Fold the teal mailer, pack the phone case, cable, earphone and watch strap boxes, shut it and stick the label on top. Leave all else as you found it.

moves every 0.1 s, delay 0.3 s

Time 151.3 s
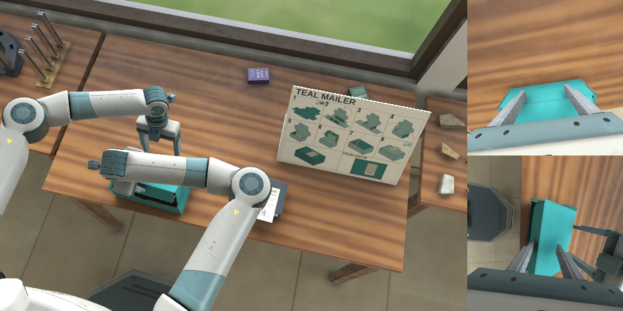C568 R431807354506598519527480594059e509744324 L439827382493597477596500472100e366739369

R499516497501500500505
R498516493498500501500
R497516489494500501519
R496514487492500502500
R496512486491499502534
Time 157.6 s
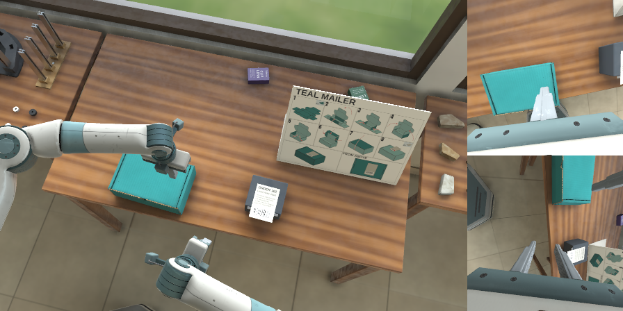C568 R481799298516589542541455580050e540742223 L453806357500600500595500470000e370721342

R551510525528493487500e504535446
R542517524523494490500e499532463
R531526523517496493500
R522534521512497495500
R513539519
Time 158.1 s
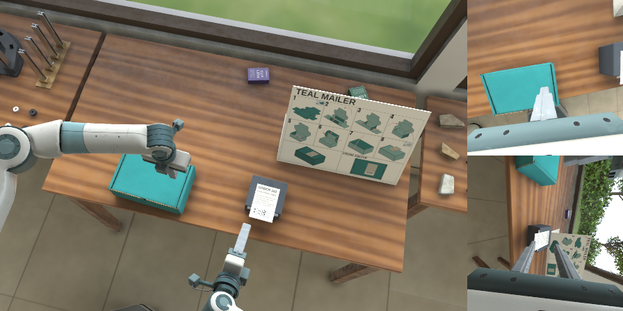C568 R510799311525551582518414548050e548757192 L453806356500600500595500470000e370721342

R507540516
R502528510501500499500
hold
R499502501
hold
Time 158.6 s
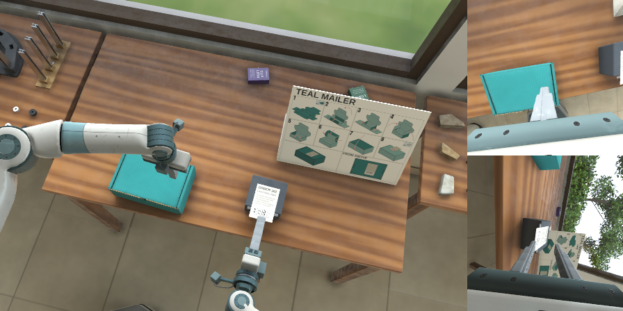C568 R520815321524535591509406534050e545771188 L453806357500600500595500470000e370721342

hold
hold
hold
hold
R498498500
hold
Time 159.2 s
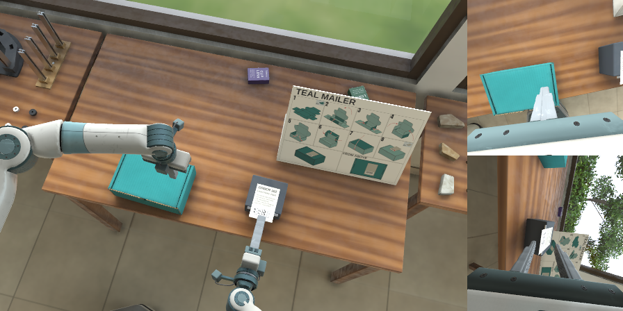C568 R521818322525534591509406533050e544774189 L453806357500600500595500470000e370721342

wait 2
R500502506501500500500
R502504513501501500500
R503506517e496504518
R504506517
R502504513
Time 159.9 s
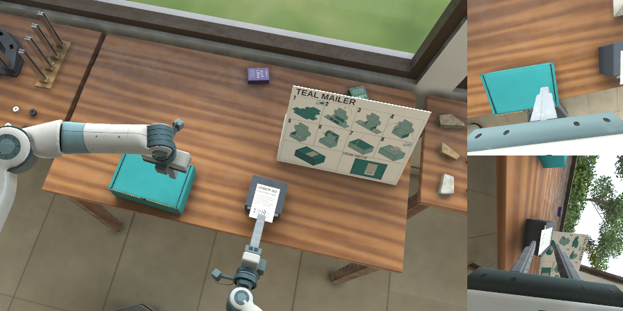C568 R521819324525534591509406533050e544774190 L453806356500600500595500470000e370721342

R501501508
R500500504
hold
R499499500
R499499499500500500460
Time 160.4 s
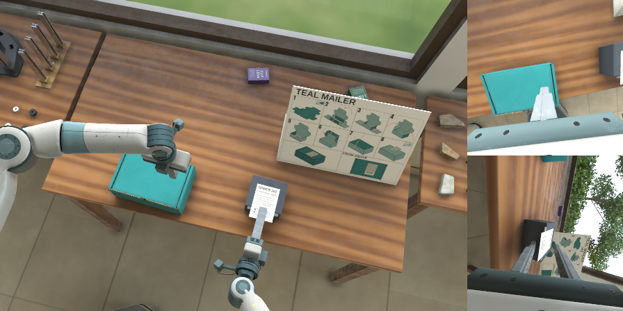C568 R522821330525534591509406532050e543775195 L453806357500600500595500470000e370721342

R499499499500500500460
R499499499500500500465
hold
hold
hold
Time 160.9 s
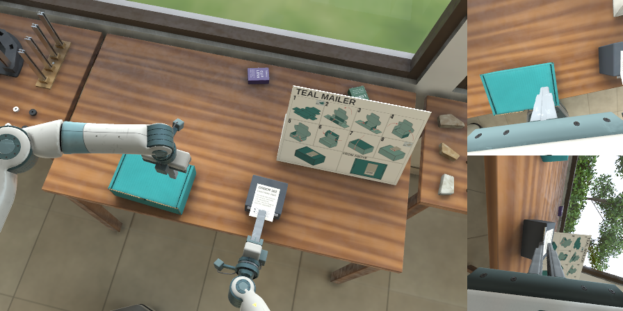C568 R522821330525534591509406532007e543775196 L453806357500600500595500470000e370721342

hold
hold
R496486487 L491494510
R492473475 L484488521
R489462468 L479483528500499500500
R488459472 L478482528
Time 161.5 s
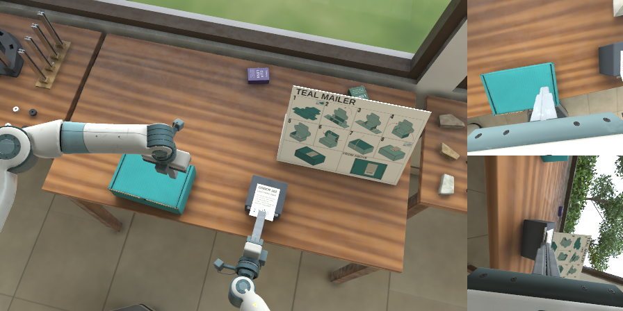C568 R522821330525534591509406533000e543775196 L453806357500600500595500470000e370721342

R486461480 L478484528
R481465488e504484501 L480486526e491495501
R473472497501500500500e501492514 L486490518501499500500e495495501
R465478504502500499500e497500525
R457485512502500499500e491510539
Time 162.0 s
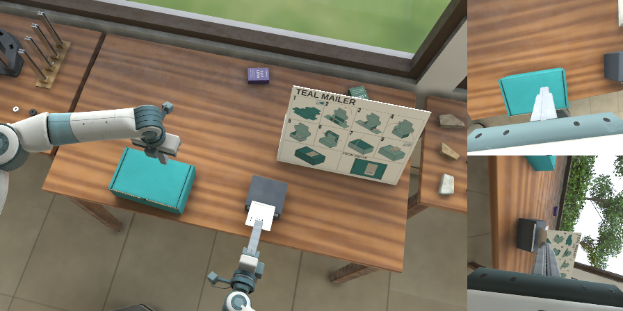C568 R519808319525534591509406532000e546768187 L446801367500600500596500471000e364720343

R451491518503500499500e485516549
R446496523503501499500
R443498526503501499500
R442499527503501499500
R442499527503500499500e465521558
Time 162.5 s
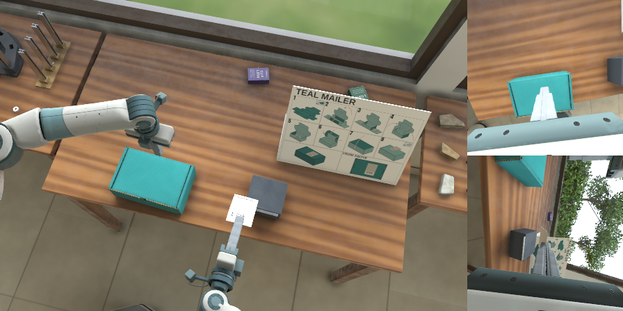C568 R502797321525531591509405530000e544768200 L442798372500600500596500472000e362718343

R442499526503500499500e462518556 L499499499
R442499526503500499500e459517554
R442500526e455517552
R442499526503501499500e453516549
R442499526e451513546
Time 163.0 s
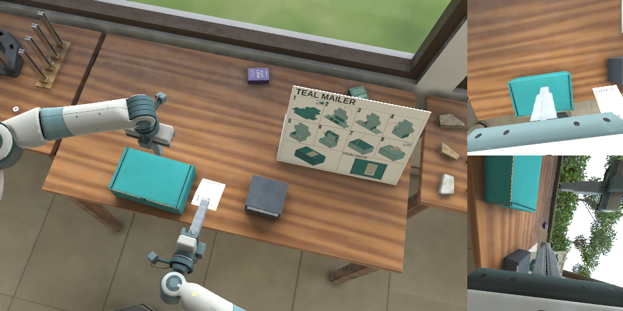C568 R476797334527527593507404526000e530779226 L442798373500600500596500472000e362718343

R443500525503500499500e450512541
R448503522503500500500e454511533
R456507518
R467515512502500500500
R478520507
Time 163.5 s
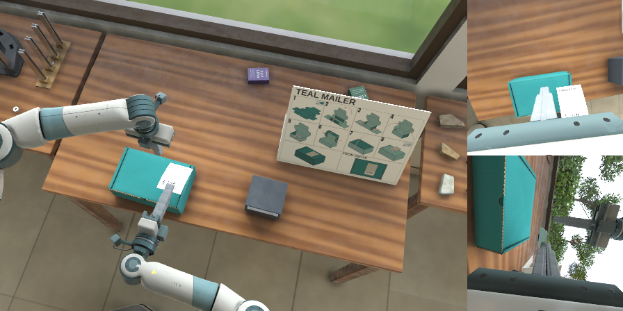C568 R450798346528523593506403522000e508786249 L442798373500600500596500472000e362718343

R489517502
hold
hold
R500499498
hold
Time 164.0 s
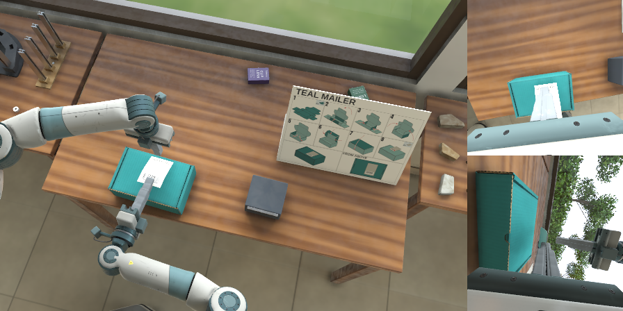C568 R435804352528520594506402519000e494792255 L442798373500600500596500472000e362718343

hold
hold
R501499498
L501498498
R501499498
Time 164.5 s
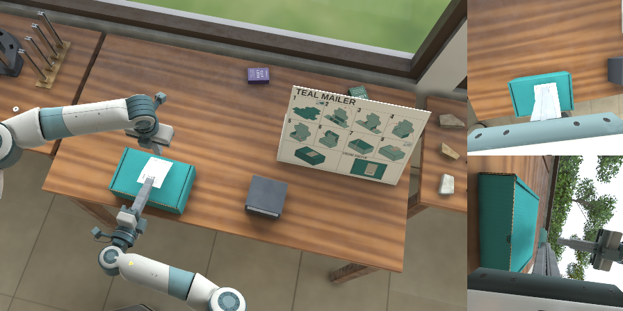C568 R435805352528520594506402519000e494792255 L442798373500600500596500472000e362718343

hold
L500499498
hold
hold
R500505498 L499508497
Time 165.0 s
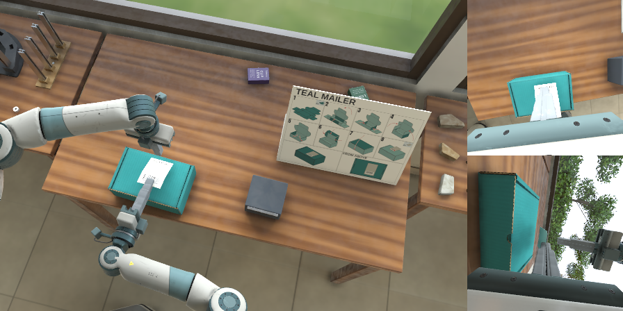C568 R436805352528520594506402519000e494792255 L442798373500600500596500472000e362718343

R499511498 L498518496
R499516498 L497528493
R499517497e498506497 L497532492
R499516495 L497533491
R499515494 L498531491
R499514494499500499500 L499527493
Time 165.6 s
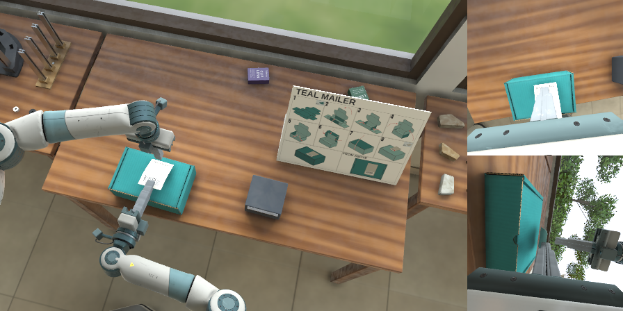C568 R435809352528520594506402519000e493794254 L441805371500600500596500472000e361721344

R499511495 L499522496e506513501
R500506497500500500500 L500516497e506509500
L500511498e506508500
L500507498e505507500
R500499499 L500505499
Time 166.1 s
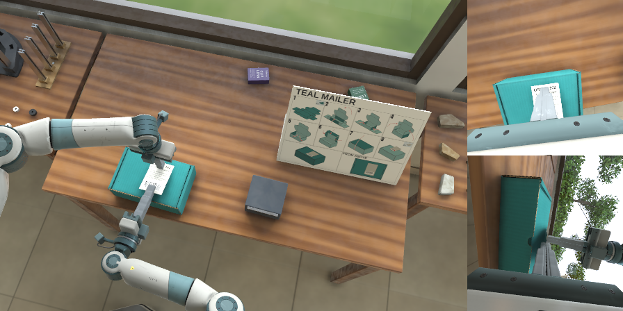C568 R435816350528521594505402520000e493797252 L440818369500600500596500472000e361728345

L500504499
R500499499500500500510
R500499498500500500508
R500498497
R499498492
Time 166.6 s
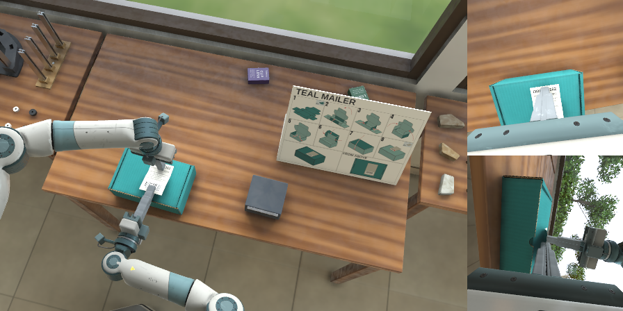C568 R435817350528521594506402520001e493798252 L440821369500600500596500472000e361730345

R496498484 L500503499
R493497474 L500498499
R490495467e500506494 L499493497
R490492464e500505495 L497488490
R491488465 L494485480
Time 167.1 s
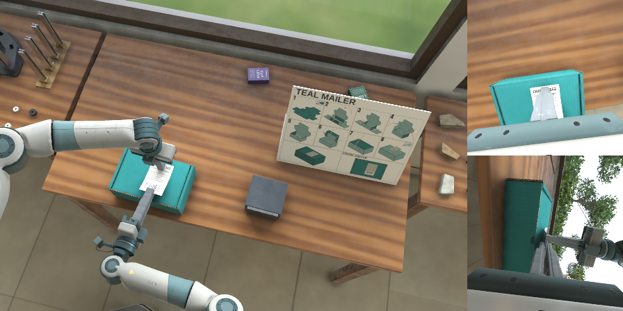C568 R434816347528521594506402520007e493798251 L440821369500600501596500472000e362730345

R502485471 L492492474
R514482479500500500510 L492501474
R523480484 L495509482
R525480486500501500508e525487492 L499511491
R525479486 L500511497
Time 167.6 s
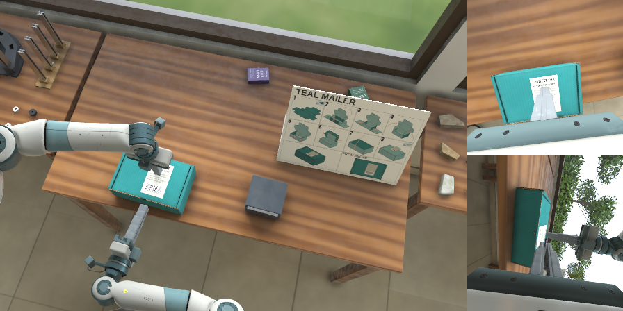C568 R431812332528521594506402520007e494801248 L438817362500600501596500472000e358726345

R524479486501500500508 L500508499
R523480486
R521483488500500500505
R517486491 L499498498
R513489493 L499492497e503493499
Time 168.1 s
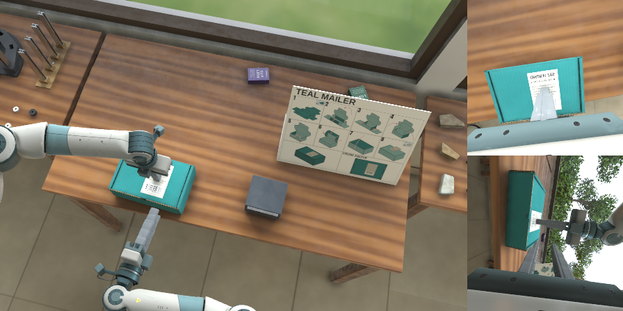C568 R442803326528521594506402520032e505796244 L438821359500600501596500472000e357728345

L497486490e499489499
L495484482
R500498498 L492492475
L492502475
L495509483
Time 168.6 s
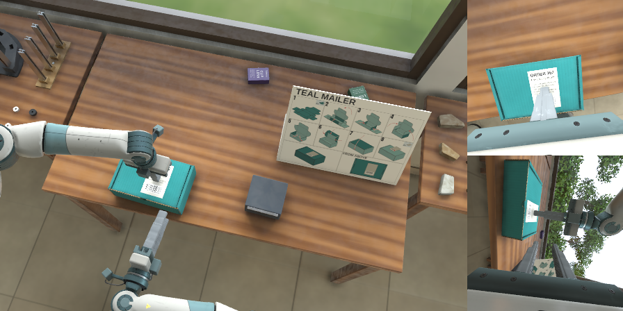C568 R449798322528521594506402520037e512792240 L437819358500600500596500472000e356726345

R500500500501500500503 L498511492
L499510497
L500508499
R500499498 L500504499
hold
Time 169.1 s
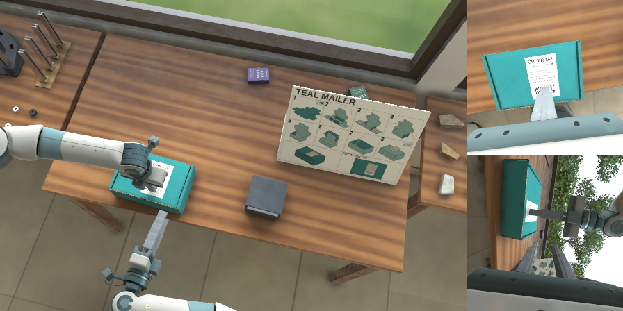C568 R449798322528521594506402520040e512792240 L435820350500600500596500472000e354725346

hold
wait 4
L494481499
L487461500499500500510e485479499
L474446501500500500507e471470498
L461447500500500500506e460471497
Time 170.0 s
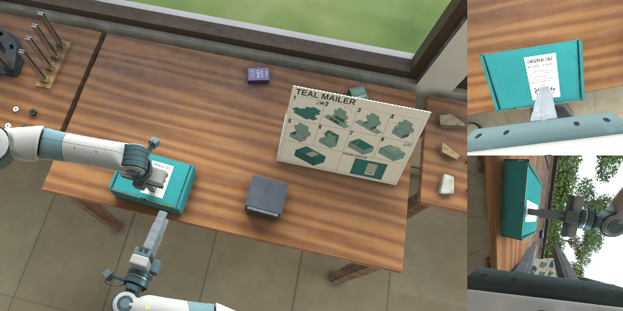C568 R449798322528520594506402519040e512793239 L435821350500600501596500472000e354726346

L449453501e449475495
L443456502499500501540
L441459502499500501540
L444462501499500501516
L462474500
